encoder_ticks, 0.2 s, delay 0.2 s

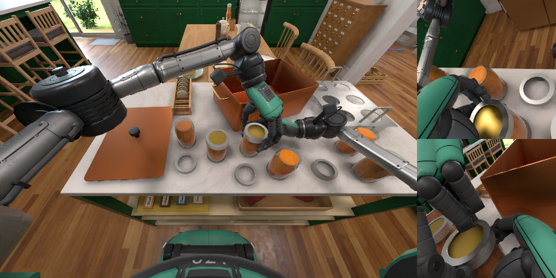R joints 26 63 -30 105 130 -55 -6, 424 -143 53, -45 78 -43, 86 50 0, 56, tips 15 12 125, 24 82 125, 6 84 125, -10 42 56, -22 42 51. L joints 93 4 -81 71 116 -83 -70, 422 -140 103, 0 -1 -100, 71 70 -1, 68, tips 12 -6 124, 24 -89 125, 6 -89 125, -10 -43 56, -22 -41 51. Torso joints 215. Base. Head 0 43. Camera 150 0 417, 61 0 -79, 0 -100 0
2342,2770,1704,3241,3530,1425,1978,56,15,12,125,24,82,125,6,84,125,-10,42,56,-22,42,51,3111,2089,1128,2851,3373,1107,1254,68,12,-6,124,24,-89,125,6,-89,125,-10,-43,56,-22,-41,51,215,0,0,2048,2049,2538

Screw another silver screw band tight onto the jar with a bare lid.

2343,2769,1703,3240,3530,1424,1978,41,18,49,115,23,63,122,6,65,121,-11,43,56,-21,42,51,3132,2199,1087,3034,3287,1313,1590,79,15,0,124,24,-95,125,6,-94,125,-10,-41,60,-22,-39,56,215,0,0,2048,2049,2538
